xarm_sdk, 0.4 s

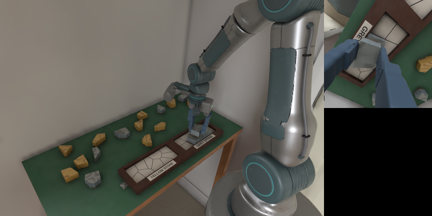R 343 -203 82, 0 -1 -100, 99 11 0, 36. Base. Camera 98 477 643, 42 -72 -55, -84 -53 5
arm.set_servo_cartesian([343.4, -202.5, 82.1, -179.8, 0.6, 96.2])
arm.set_gripper_position(344)
base.move(0.0, 0.0, 0.0)

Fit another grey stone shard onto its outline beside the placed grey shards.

arm.set_servo_cartesian([360.3, -154.6, 67.2, -180.1, 0.4, 77.1])
arm.set_gripper_position(274)
base.move(0.0, 0.1, 0.0)
